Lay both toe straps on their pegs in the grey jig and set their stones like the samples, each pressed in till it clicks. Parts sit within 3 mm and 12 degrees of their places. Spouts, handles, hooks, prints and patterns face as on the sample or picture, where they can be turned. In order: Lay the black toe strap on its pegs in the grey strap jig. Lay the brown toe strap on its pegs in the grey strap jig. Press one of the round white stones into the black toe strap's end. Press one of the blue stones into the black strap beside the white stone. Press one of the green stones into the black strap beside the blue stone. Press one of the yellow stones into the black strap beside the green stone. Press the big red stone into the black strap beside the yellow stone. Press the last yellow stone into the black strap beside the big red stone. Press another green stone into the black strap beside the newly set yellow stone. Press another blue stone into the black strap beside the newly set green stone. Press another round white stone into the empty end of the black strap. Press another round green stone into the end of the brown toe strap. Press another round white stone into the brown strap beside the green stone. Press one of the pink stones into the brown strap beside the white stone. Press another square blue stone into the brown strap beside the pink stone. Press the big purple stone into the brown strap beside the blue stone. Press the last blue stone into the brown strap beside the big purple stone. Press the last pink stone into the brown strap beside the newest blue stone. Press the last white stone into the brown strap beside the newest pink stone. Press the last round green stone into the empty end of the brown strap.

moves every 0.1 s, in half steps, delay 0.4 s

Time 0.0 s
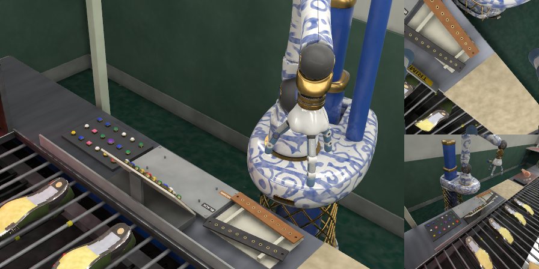C535 R558709520501600499591499459142t500418647i571541647m429541647e565627599

hold
B498498500
B493493500
B486485500
B480478500
B475473500
B471469500
B468466500
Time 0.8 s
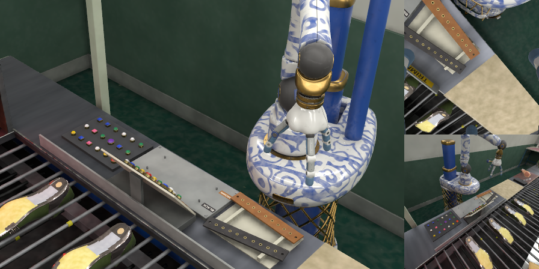C535 R557709523501600500591499459142t500418647i571541647m429541647e564627600

B467465500
B468465501
B470468501
B473472500
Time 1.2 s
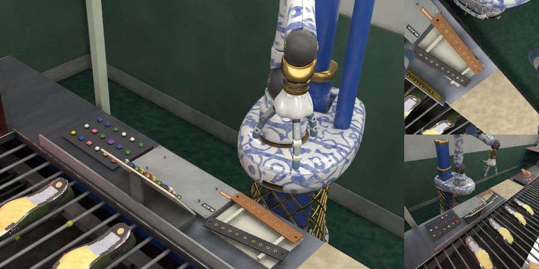C535 R551709538501600500591499459142t500418647i571541647m429541647e558627614

B478477500
B485483500
B492491500
hold
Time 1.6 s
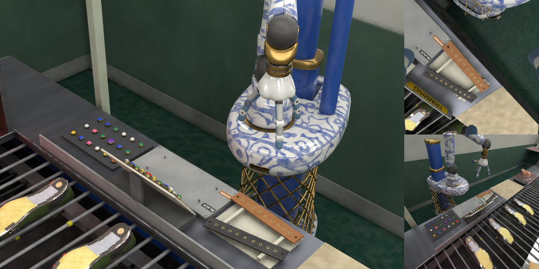C535 R543709557501600499591499459142t500418647i571541647m429541647e551627633

hold
hold
hold
hold
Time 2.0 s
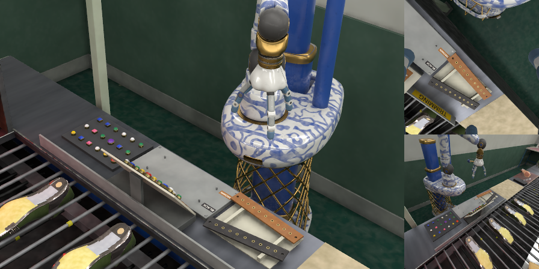C535 R540709564501600499591499459142t500418647i571541647m429541647e547627643

hold
hold
hold
hold
hold
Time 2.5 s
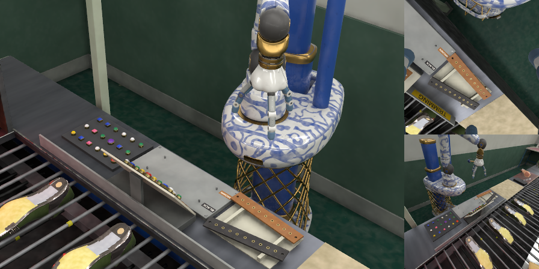C535 R540709564501600499591499459142t500418647i571541647m429541647e547627642

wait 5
R499504493502508501500t500505500i496498500m504498500
R496512485501518503500t500510500i491495500m509495500
R494518475501526503500t500512500i490494500m510494500
R494524471500534500500t500510500i491495500m509495500
R491530463500538500500t500507500i491495500m509495500
R490534457498538499500t500505500i491495500m509495500
R489540450498536499500t500505500i491495500m509495500
R488546447498536499500t500506500i491495500m509495500
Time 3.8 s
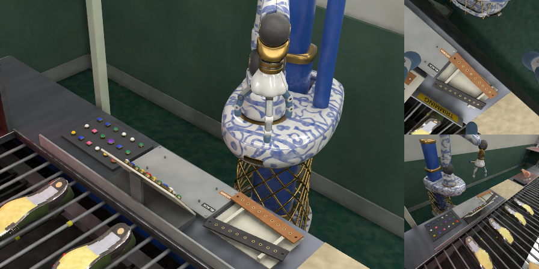C535 R539711561500600500586501448129t500427647i563536647m437536647e547627638

R489548446499538502500t500507500i491494500m509495500
R489548446499538502500t500508500i491494500m509494500
R489550446498538499500t500508500i490494499m510494499
R488550447498538499500t500508500i490494495m510494495
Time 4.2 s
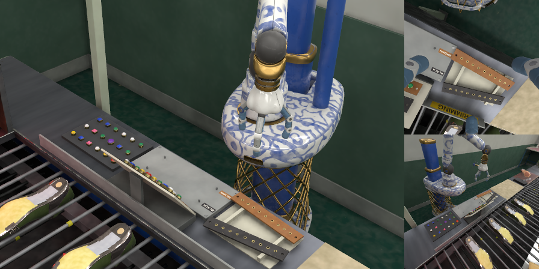C535 R537718552500600501568500427107t500436647i552530647m448530647e546627626

R488550447497538501500t500508500i490494491m510494491
R489552448497536501500t500508500i495498495m505498495
R489554450498536499500t500510495i497498495m503498495
R488552452498538499500t500512490
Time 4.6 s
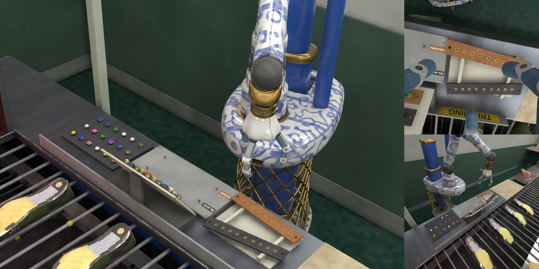C535 R535729540500600501544501410085t500445647i542524647m458524647e545631611

R490550453499538502500t500509498i490494495m510494495
R490550455499538502500t500500499i500500499m500500499
R491546460497538501500t500501497i501501500m499501500
R492542465498536499500t500509496i493496497m507496497
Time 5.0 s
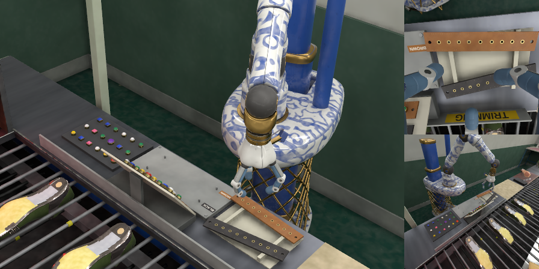C535 R532740528500600501518501402064t500455646i532519640m467519640e545637597

R492536470498536499500t500501498i502502500m498501500
R493532472497538501500t500499499
R495524478499538502500t500496499
R495520482500536500500m497502501
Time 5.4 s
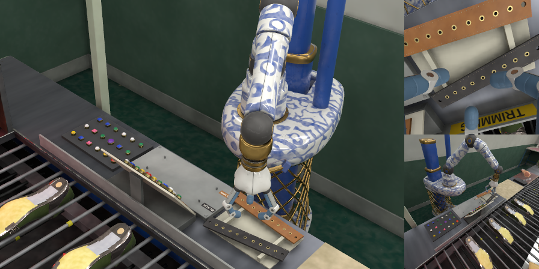C535 R530751519500600501489501401054t500462641i529517637m471517637e545645585

R497516488500530500500
R497510492497522501500
hold
R500500500500502500500
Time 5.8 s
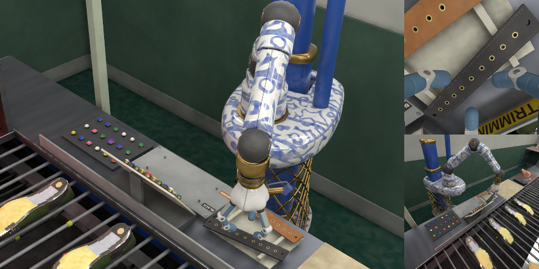C535 R528758512500600501462501408054t500464638i530518637m470517637e546652578

hold
hold
R495506502
R491514505500498500500
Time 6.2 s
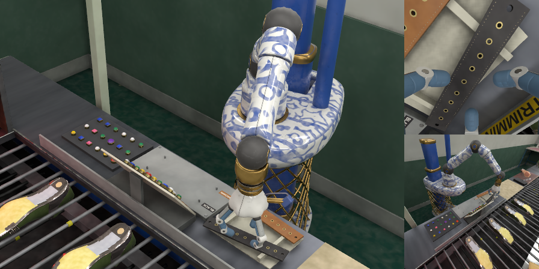C535 R528761510500600500447500415056t500464638i531518637m469518637e547654576

R493520505
R498522504
R500522500
R500518500
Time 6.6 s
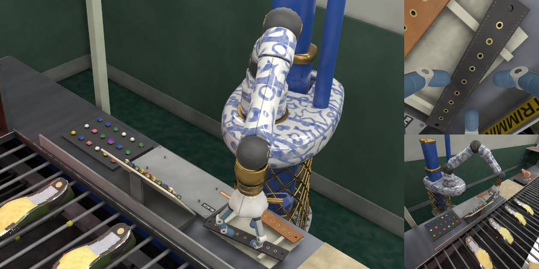C535 R527761510500600500447500415056t500464638i531518637m469518637e546654575

R500510500
hold
hold
hold
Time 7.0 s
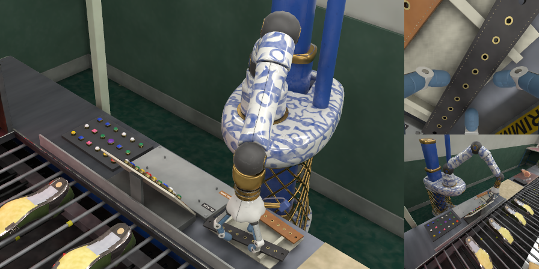C535 R527766511500600500448500415056t500464638i531518637m469518637e546656574

Rt500506495i496497495m504498495
Ri496497496
Rt500504497i496497497m504497496
Rt500501501i499499501m501498501
Rt500503501i496497500m503497501
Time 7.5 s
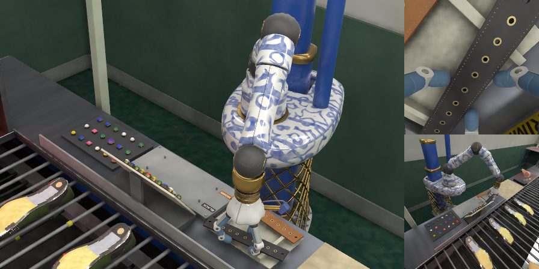C535 R527767511500600500448500415056t500464638i531518637m469518637e546657573

hold
R500496500t500504498i496497498m504497498
R500488500
R501478507500504500500
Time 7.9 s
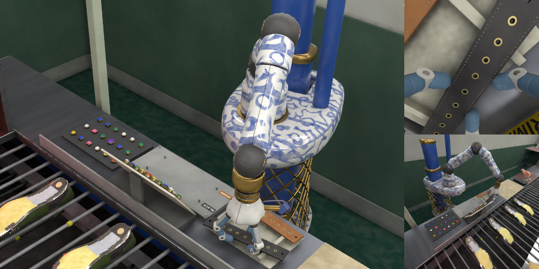C535 R527767511500600500448500415051t500466636i528517634m472517634e546657573

R503468521500516500500
R494470539500524500500
R473482556500524500500
R454492571500518500500
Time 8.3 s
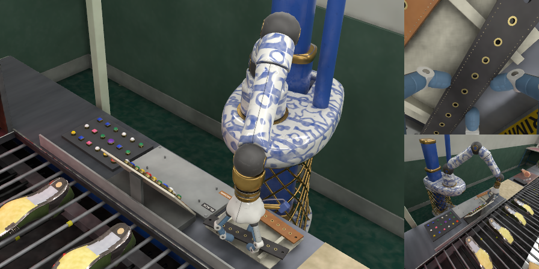C535 R527765511500600500447500415048t500466636i526516634m474516634e546656574

R444496584502510501500
R441498589
R440500591
R440498591
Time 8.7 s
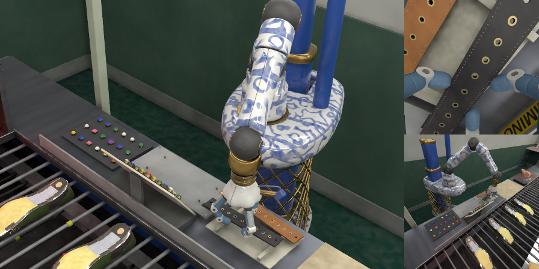C535 R523761521500600500435500424048t500466635i526516634m474516634e546650580

R440498591
R447500583
R454504573
R464506556
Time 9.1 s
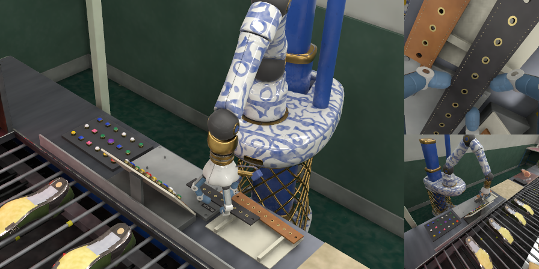C535 R510761540500600500433500426048t500466635i526516634m474516634e540642589

R475506537
R486502520
hold
R499500502500500500500
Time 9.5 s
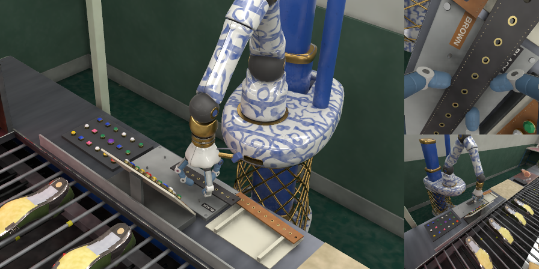C535 R499761557500600500433500426047t500466635i526516634m474516634e535638597

hold
hold
R479508501e491508487
R455518505e477516478
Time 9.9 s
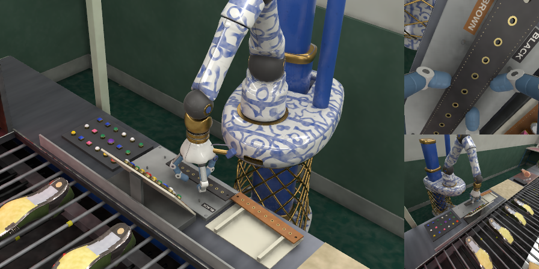C535 R497762561500600500433500426047t500466635i526516634m474516634e533637599

R437516507e467518482
R432506507e464516492
R440502509e468514493
R454506507500500500500
R472506502
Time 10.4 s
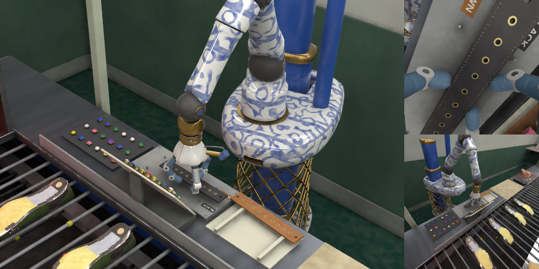C535 R491764562500600500433500426047t500466635i526516634m474516634e530639597

R488506501
R497504501
hold
hold
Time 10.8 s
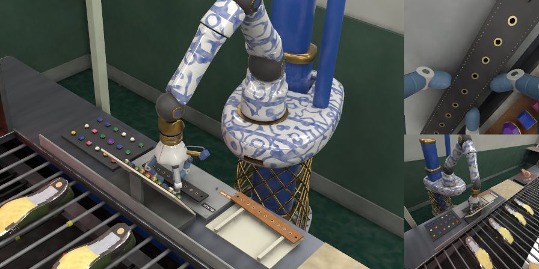C535 R479765563500600500433500426047t500466635i526516634m474516634e523642595

hold
R500502500
R500506500498502499500
R502508501
R501506503
R499506502
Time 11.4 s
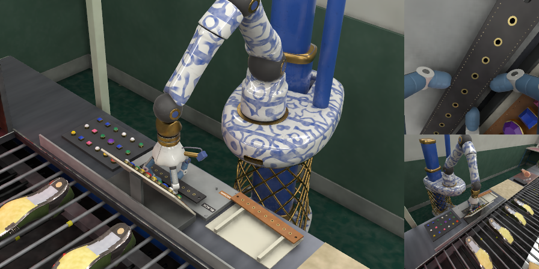C535 R478766563500600500433500426047t500466635i526516634m474516634e522643594

R500506500
hold
hold
Rt500502500i499498500m501499500
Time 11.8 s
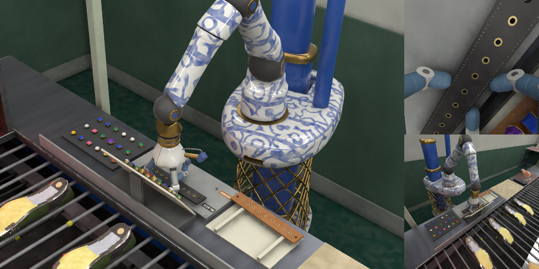C535 R478767563500600499432500427047t500466635i526516634m474516634e521644594

R498502499t500500501i500499500m500499500
R500498500t500499501i501501500m499500500
R499494502t500499502i502501500m498501500
R499488502t500498503i502501500m497501500
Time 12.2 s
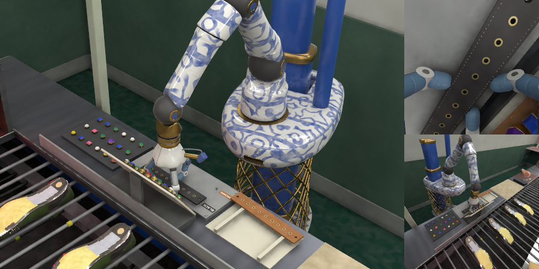C535 R478768563501600500432500427047t500466634i526517634m474517634e521644594

R502480501t500497504i503501502m497502502
R509478491t500496505i506503506m494503506
R516480485t500498503i505502506m495502506
R512488488t500501500m497500504
